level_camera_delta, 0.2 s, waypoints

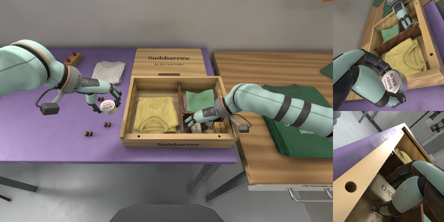R 108 489 276, -14 99 0, -99 -14 -1, 35, tips 13 15 104, 18 62 105, 4 62 105. L -172 357 278, 1 100 0, -86 0 -50, 38, tips 13 -11 104, 18 -62 105, 4 -62 105. Base. Head 0 45. Camera 515, 0 81 59, 100 0 0

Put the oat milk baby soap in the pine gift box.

R500500500500500500502t500500500i500502500m500502500 L500500500500500500485t501482497i500511497m500506498 B500500500 E500500
